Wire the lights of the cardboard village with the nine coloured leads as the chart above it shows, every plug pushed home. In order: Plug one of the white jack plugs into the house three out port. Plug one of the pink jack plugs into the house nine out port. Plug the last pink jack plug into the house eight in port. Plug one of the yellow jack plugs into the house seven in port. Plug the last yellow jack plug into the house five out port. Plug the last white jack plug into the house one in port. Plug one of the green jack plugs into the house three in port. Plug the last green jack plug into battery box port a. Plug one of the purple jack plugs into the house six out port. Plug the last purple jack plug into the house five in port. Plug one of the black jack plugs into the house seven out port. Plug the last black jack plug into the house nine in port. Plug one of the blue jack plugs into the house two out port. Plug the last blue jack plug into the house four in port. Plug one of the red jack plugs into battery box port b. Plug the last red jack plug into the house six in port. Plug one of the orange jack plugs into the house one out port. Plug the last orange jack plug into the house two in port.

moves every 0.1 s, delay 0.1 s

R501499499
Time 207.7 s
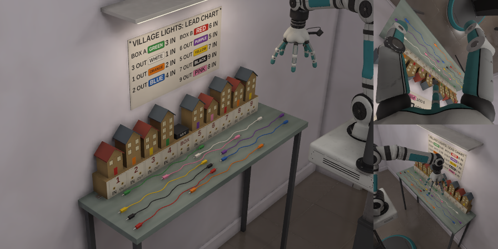C530 R614738791500600500428500431158t500410647i585472647m553573647r447573647l415472647e660651704

R498502496500504500500t500504500i496501500m498497500r502497500l504501500
R493507491500510499500t500507500i493502500m496494500r504494500l507502500
R486514484499519498500t500510500i491503500m494492500r506492500l509503500
R480519478499526497500t500510500i491503500m494492500r506492500l509503500
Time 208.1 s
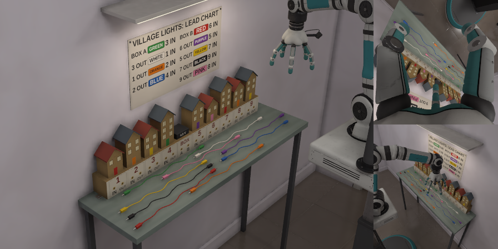C530 R611740788501600500421501439152t500416647i580474647m550568647r450568647l420474647e660651703

R477522475499530496500t500509500i490503500m494492500r506492500l510503500
R476523474498531496500t500506500i490504500m494491500r506491500l510504500
R476523474498532497500t500505500i490504500m494491500r506491500l510504500
R477522475499532497500t500505500i490504500m494491500r506491500l510504500
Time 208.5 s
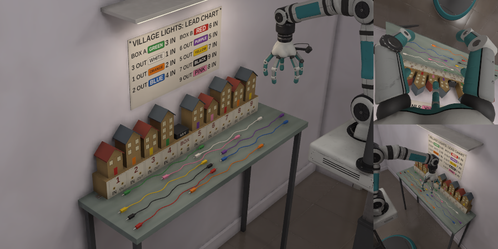C530 R601750778507600496402506479128t500427647i568478647m542558647r458558647l432478647e656651705

R480519478499527497500t500506500i490503500m493491500r507491500l510503500
R485515482499521498500t500507500i489503500m493491500r507491500l511503500
R492509489499513499500t500508500i489503500m493491500r507491500l511503500
Rt500509500i489503500m493491500r507491500l511503500
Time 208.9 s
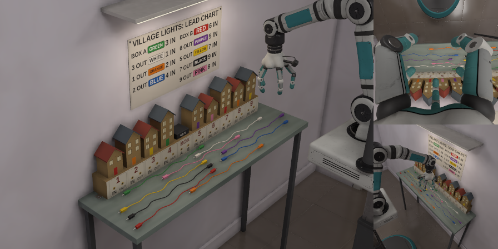C530 R593758769509599492402510516105t500434647i556482647m534547647r466547647l444482647e651653707

Rt500509500i489504500m493491500r507491500l511504500
Rt500509500i489504500m493491500r507491500l511504500
Rt500509500i489504500m493490500r507490500l511504500
Rt500510500i489504500m493490500r507490500l511504500
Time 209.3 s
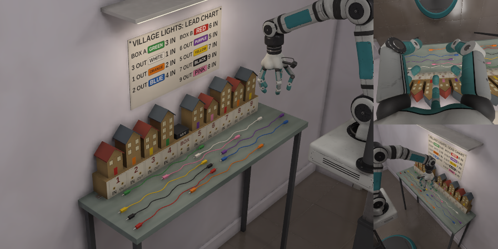C530 R592758768509599491402510518080t500445647i543486647m526536647r474536647l457486647e651653707

Rt500510500i489503500m493490500r507490500l511504500
R502498500t500511499i489503499m496495499r504495499l511503499
Rt500511499i494502499m496495499r504495499l506502499
Rt500511500i495502500m497496500r503496500l504501500
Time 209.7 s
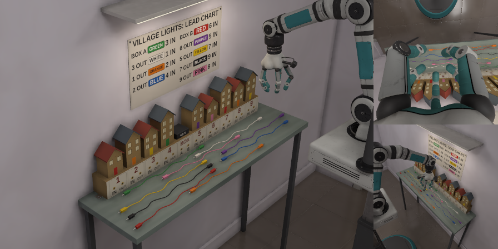C530 R592758769509599491402510518055t500458647i530490647m519527647r481527647l470490647e651653707

R502499499t500511500i498501500
Rt500503499i493502498m496495498r504495498l507502498
Rt500501500i499500500m500499500r500499500l501500500
R502502500t500502500
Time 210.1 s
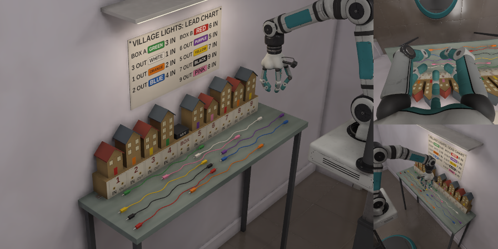C530 R592758768509599491402510518041t500468646i525492646m516522646r484522646l475492646e651653707

R502508500t500507498i493502497m495493497r505493497l508503497e500509500
R502515500t500500501i501500500m500501500r500501500l499500500e501517499
R501520500t500499500i501500500m500501500r500501500l499500500e501522500
R501523500t500499501i505498502m503504502r497504502l495498502e499522501
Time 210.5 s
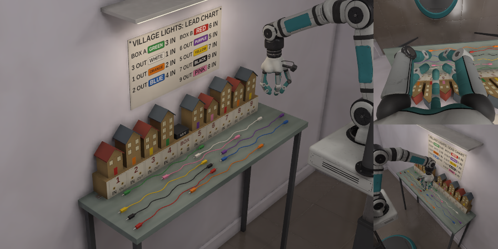C530 R593763768509599491402510518036t500471646i523492645m514520645r486520645l477493645e651656707

R502525500i503499501m502502501r498502501e499522501
R502524500e499521501
R502520500e500520500
R501519499e501520499
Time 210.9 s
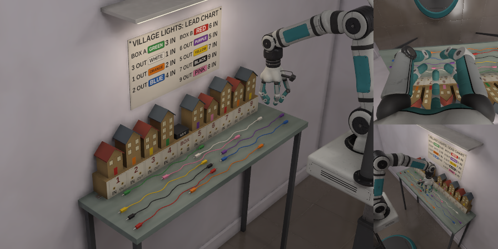C530 R593774768509599491402510518041t500471646i527491646m517523647r483523647l473491647e650666707

R501519499e501521499
R502521500e500521500
R502520500e500520500
R501519500e500520500
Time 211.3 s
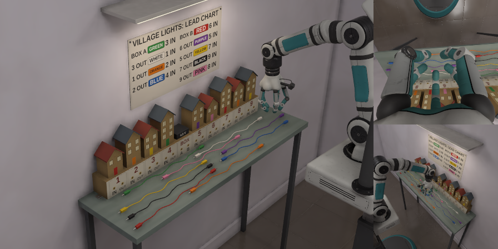C530 R593783768509599491402510518041t500471646i527491646m517523647r483523647l473491647e650675707

R501518500e501520499
R502519500e501521499
R502519500e501521499
R501517499e501521499
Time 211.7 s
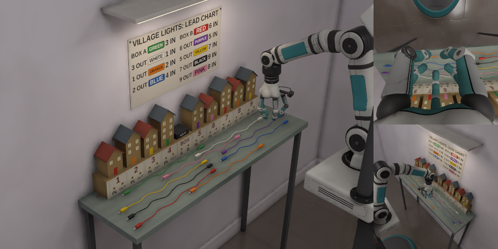C530 R593792768509599491402510518041t500471646i527491646m517523647r483523647l473491647e650684707

R501512499e502517498
Re501509499
hold
hold
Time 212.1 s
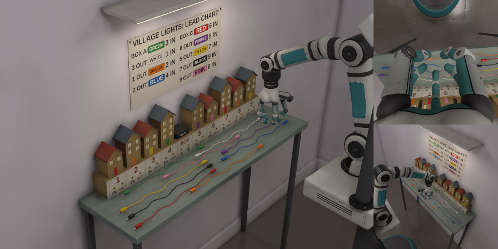C530 R593796768509599491402510518041t500471646i527491646m517523647r483523647l473491647e651691707

hold
hold
hold
B504504501
B512511503
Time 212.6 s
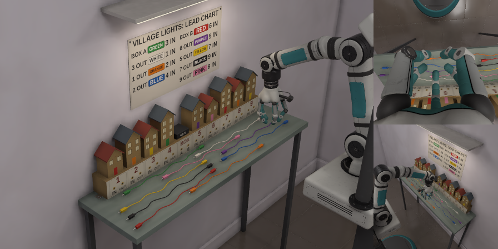C530 R593796768509599491402510518041t500471646i527491646m517523647r483523647l473491647e651691707

B522521505
B531529507
R497501500 B538536509
B542541511
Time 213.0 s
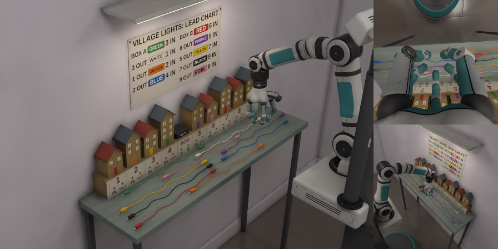C530 R577796767508599492402510516041t500471646i527491646m517523647r483523647l473491647e639691707

B544543511
B544542511
B542540510
B537535509
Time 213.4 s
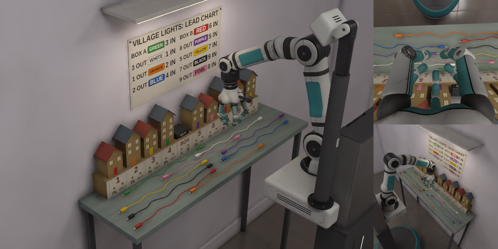C530 R547796765509599492401510513041t500471646i527491646m517523647r483523647l473491647e612691707

B530529507
B522520505
B512511503
hold
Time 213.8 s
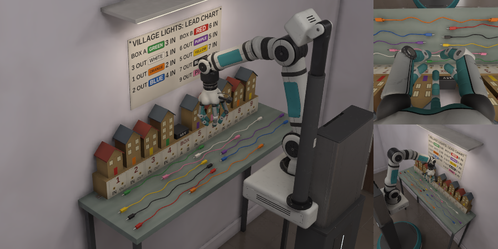C530 R529796763509599492401510511041t500471646i527491646m517523647r483523647l473491647e593690706

hold
hold
hold
hold
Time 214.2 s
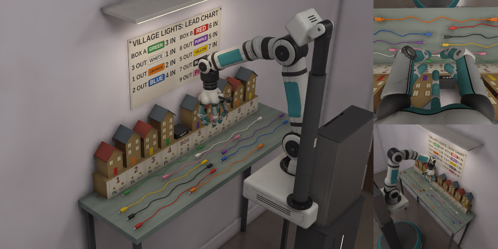C530 R529796763509599492401510511041t500471646i527491646m517523647r483523647l473491647e592690706

hold
hold
R500509500501493500500t500498500i502499500m501502500r499502500l498499500
R499521501501485500500t500495500i505498500m503504500r497504500l495499500
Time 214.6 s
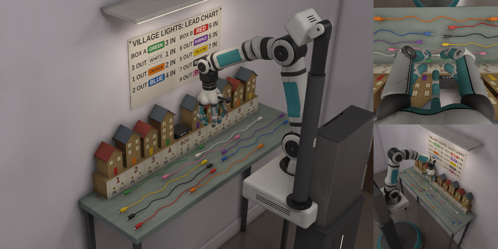C530 R529796763509599492401510510041t500471646i527491646m517523647r483523647l473491647e591691706

R496534502502476500500t500496500
R493543503503470500500i503499500l497499500
R490547505503467500500
R488545508503468501500
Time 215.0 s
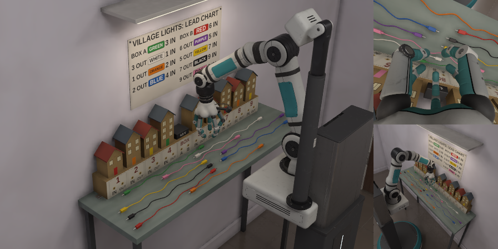C530 R526813764512599499405511472050t500467646i531489646m519527647r481527647l469490647e585693710

R489537508503474501500
R491527507503481501500
R494517505502487501500
R497510503501492501500
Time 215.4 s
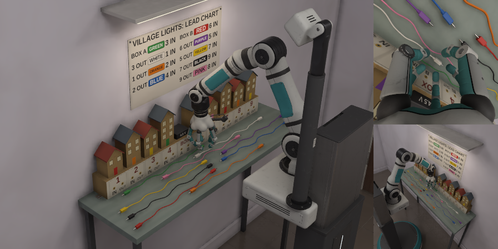C530 R521827768510599507420512441050t500467646i532489646m520527647r480527647l469490647e576698716

R499504501501496500500
hold
hold
hold
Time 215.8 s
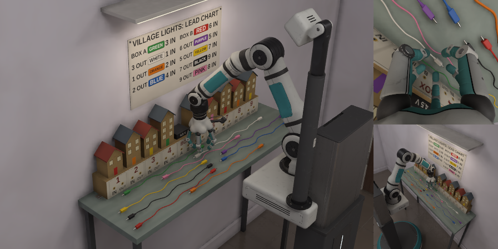C530 R520829768510599508424513437050t500467646i532489646m520527647r480527647l469490647e574699717

R502507503t500503500i497501500m498497500r502497500l504501500
R502515506t500501499i498501499m498498499r502498499l503501499
R502519507499500501500t500505498i493503497m495494497r505494497l508503497
R502518505t500502500i498501500m499498500r501498500l502501500
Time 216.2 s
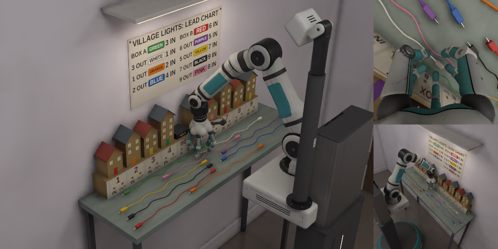C530 R520834770510599508424513437046t500469646i530490646m518525646r482525646l471490646e572701719

R502514502t500500501i499500500m499499500r501499500l501501500
R501509501t500503499i495502498m497495498r503495498l506502498
R501505500t500509497i487504495m492489495r508489495l513504495
R501502500501499500500t500510496i487504495m492489494r508489494l513504494
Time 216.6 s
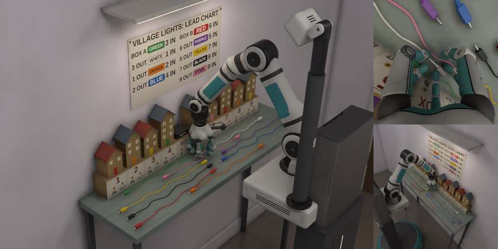C530 R520840771509599507423512437037t500472645i525492644m515521645r485521645l477493645e570703722

R502499500500496500500m494492496r506492496
R503498499500493500500t500494504i509497505m505509505r495510505l489496505
R503497499500491500500t500492504m507513506r493513506
R503498499500491500500t500495503i507498505m503508505r496510505l492498505
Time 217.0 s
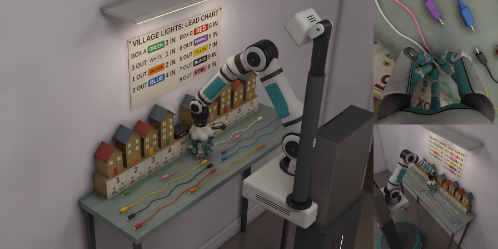C530 R521840771509599508428512431029t500476645i520494644m514517644r486517644l481494643e570703722

Rt500502501i498501502m498498501r499502501l502501502
R502500499500498500500t500507500i492502500m494492499l508503500
R501501500t500510500i490503500m493489499l510503500
R501501500t500506500i494502500m497495500l506502500
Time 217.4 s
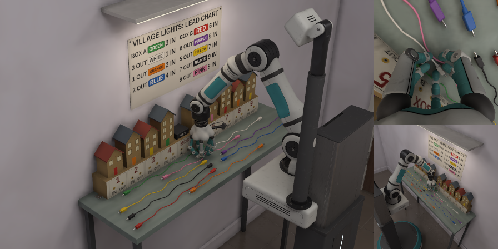C530 R521840770508599509433512426033t500477647i520493647m513518647r483523647l480494647e570703721

R501501500t500505500i495502500m497495500l505501500
R500501499t500501500i497501499m498498499r502497499l503501499
R500500498t500505498i492503496m495493496r506492497l508503496
R500500499t500509496i487504493m492489493r509487494l512504493
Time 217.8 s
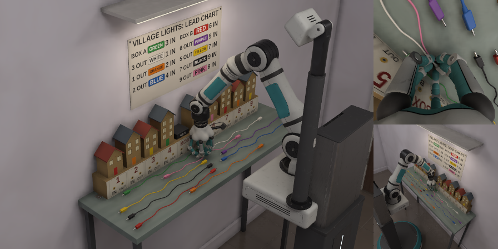C530 R521840770508599509433512426024t500483647i514495647m510513646r484522647l486495647e570703721

R499500499t500510495i486505492m491488492r510487493l514504492
R499499498t500505497i493503495m493494495r507492495l507502496
R500497498t500496502i508498503m500505502r505497502l493497503
R502494499i508498503m500506503r506497502
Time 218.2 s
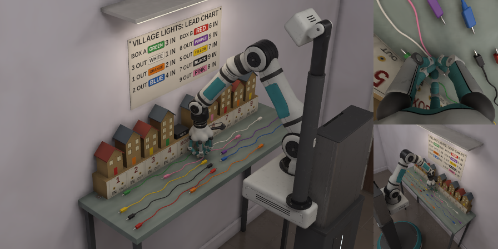C530 R520840769508599509433512427014t500488644i508497644m510509645r486515645l492498643e570703721

R503491499m500507503r507497502l493497503
R504487498r507496499
R506483496m497503500r507496498
R507483495m495502499
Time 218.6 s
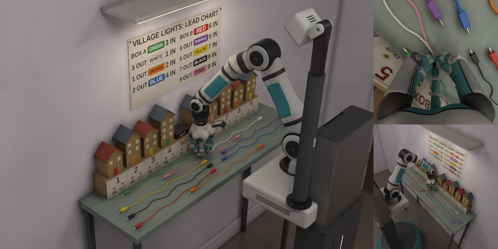C530 R521836769508599509433512427020t500484647i515495646m513515648r489514649l485495646e572701719

R505489496m494501499r506497497
Rm493500498r506498497
Rm492499498
Rm491498497r507499497
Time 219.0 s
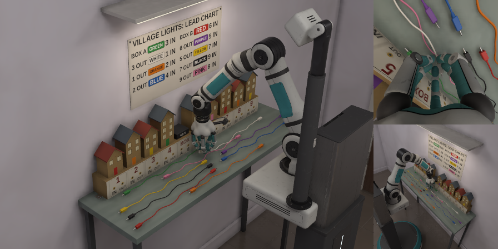C530 R522832767508599509433512427019t500484647i515495646m514516649r489512648l485495646e575699717

Rm491498497r507499497
Rm490498496
Rm490497496r507499496
Rm489497496
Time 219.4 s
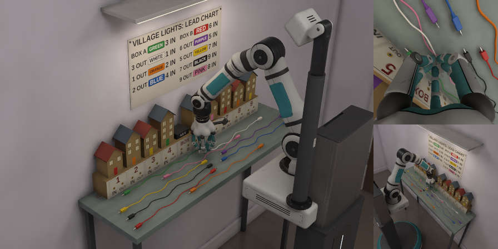C530 R522832767508599509433512427019t500484647i515495646m513515648r489512647l485495646e575699717

Rm489497496r508500496
Rm489497496
Rm489497496r510499497
Rm489498496
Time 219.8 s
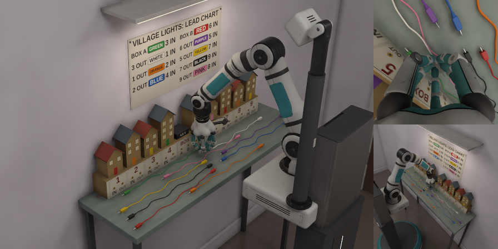C530 R522832767508599509433512427018t500484647i515495646m511513647r488514647l485495646e575699717

R502499500m488498496
Rr511498496
Rr512498496
R499497498500501501500r513497496
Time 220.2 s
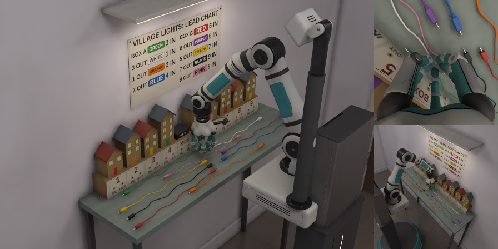C530 R523832767508599509433512427018t500484647i515495646m511512647r488514647l485495646e575699717

R493493491500504501500m488500496r513497495
R485489482500508502500r514496495
R476488472500512503500
R470489465500514503500m488501496r515496494
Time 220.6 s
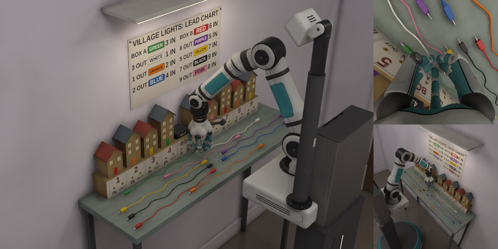C530 R518829762507599508427511433018t500484647i515495646m510512647r488514648l485495646e575698714

R467493461499515503500
R466497460499515503500m487501496
R466499460499514503500r515495493
R467500460499514503500r516495493
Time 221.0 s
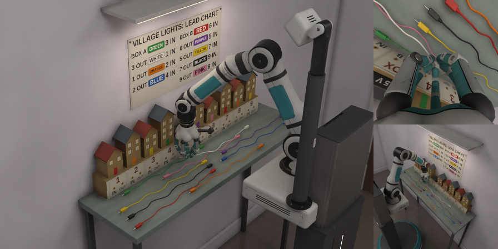C530 R502827745505600507413508451018t500484647i515495646m511512647r488515648l485495646e571698708

R467499461499514503500m486501496r516495492
R467499461499514504500r516494492
R466499461499514504500r517494492
R466498460499514503500
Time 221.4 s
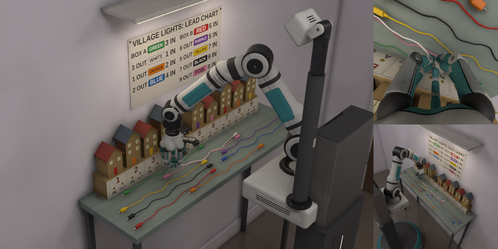C530 R487827728502600506405503470018t500484647i515495646m511512647r489514647l485495646e564701703

R467499460499514503500m485502496r517494492
R467499461500514504500
R467499461500514504500m485502495r518494491
R467499460499515503500m484502495
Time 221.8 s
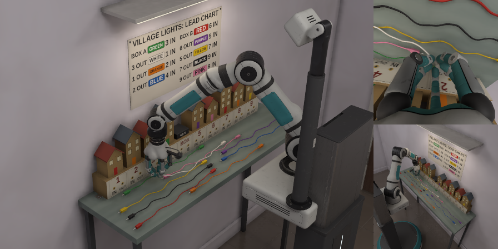C530 R472827710499600506400499491018t500484647i515495646m511513647r489514647l485495646e557705697

R466499460499515503500r518493491
R466500462499517504500
R469503466499523506500m483502495
R472507471499528507500r519493490
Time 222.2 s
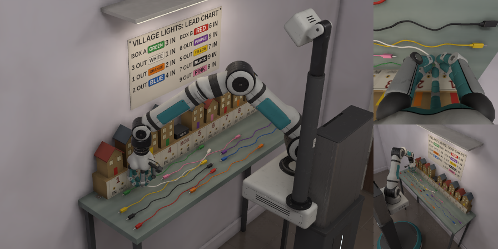C530 R457827693496600506402495517018t500484647i515495646m511513647r489514647l485495646e548711690

R476509478499530507500
R480511486499529506500
R484511493499523505500m482502495r520493490
R488510498500515504500
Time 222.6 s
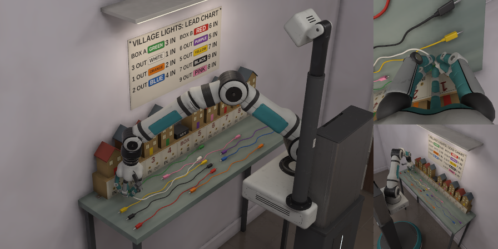C530 R446832685490599508418487556018t500484647i515495646m511513647r489514647l485495646e542718686

R492508502500507502500
R495505504500502501500m481501494r520493489
hold
Rm480501494r520493489
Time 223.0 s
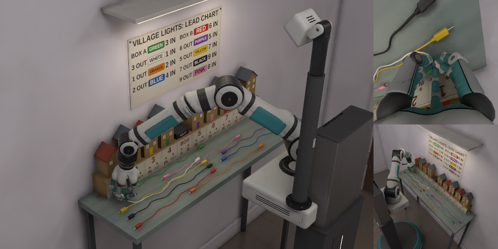C530 R442836686489599509424485564018t500484647i515495646m511513647r489513647l485495646e538723685

hold
Rr521493489
Rm479501493
hold
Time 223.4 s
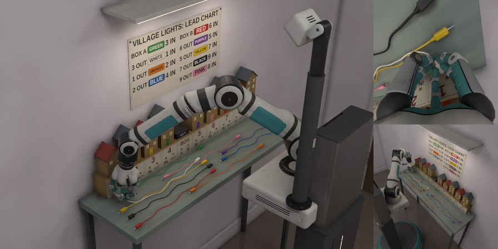C530 R442836686489599509424485564018t500484647i515495646m512514647r489513647l485495646e538723685

hold
Rm478500492
R501499501r522493489
R499499502500501500500
R498499503500502500500
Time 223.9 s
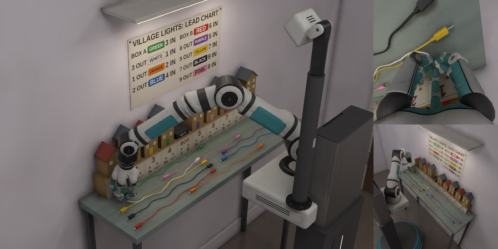C530 R442836686488599509424485564018t500484647i515495646m511514647r489513647l485495646e538723685

R498499503m477500491
R499499502
R499498501r523492488
R499498502m477499491
